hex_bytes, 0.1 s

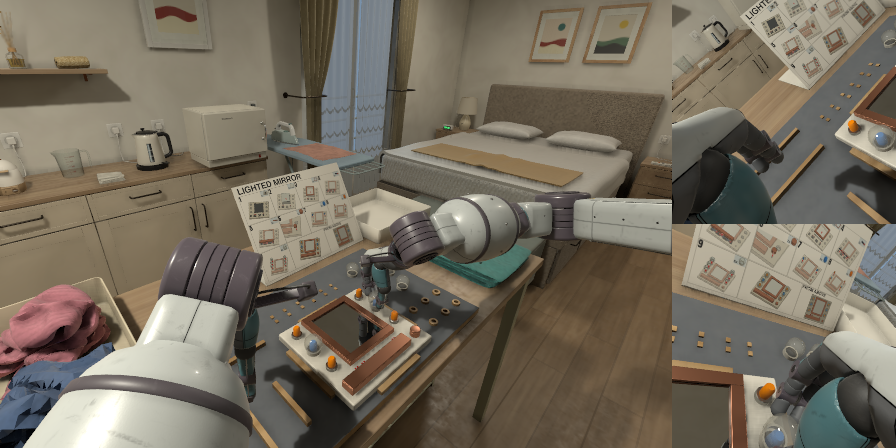R 110 519 670, 0 100 2, -23 -2 97, 30, tips 21 32 153, 34 82 154, 9 82 154. L -146 427 395, 0 100 0, 40 0 -92, 119, tips 21 12 152, 30 -128 154, 6 -128 154. Base. Camera 599, 1 44 90, 100 -2 0

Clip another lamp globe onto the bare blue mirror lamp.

7F880080080B808801E04800800800800800800800800800800800800800800800006800800800800800800800800800800800800
